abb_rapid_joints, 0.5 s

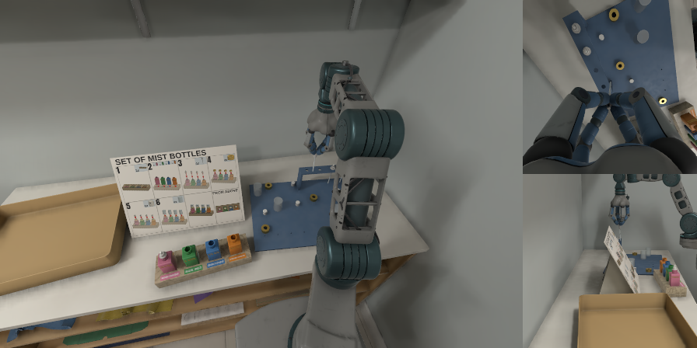R joints 29 -17 17 79 1 84 -121, 597 -166 240, 0 0 -100, -32 95 0, 7, tips 0 -12 156, 11 0 156, 0 14 157, -17 0 154. Torso joints 544. Base. Camera 21 148 720, 71 -13 -70, -18 -98 0
MoveAbsJ [28.9,-16.8,17.2,78.6,0.6,84.2,-121.5], vmax, fine, tool0;
g_MoveTo 7.3;
Set_thumb [0.0,-12.4,156.4];
Set_index [11.1,0.0,155.8];
Set_middle [0.0,14.0,156.5];
Set_ring [-16.9,0.0,154.1];
Set_torso [543.7];
Set_base [0.0,0.0,0.0];

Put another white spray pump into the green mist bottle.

MoveAbsJ [20.0,-25.1,-2.3,102.0,-0.4,80.6,-103.3], vmax, fine, tool0;
g_MoveTo 0.0;
Set_thumb [0.0,-4.4,152.4];
Set_index [1.2,0.0,150.0];
Set_middle [0.0,-0.9,148.7];
Set_ring [-9.0,0.0,150.3];
Set_base [0.2,0.0,0.0];
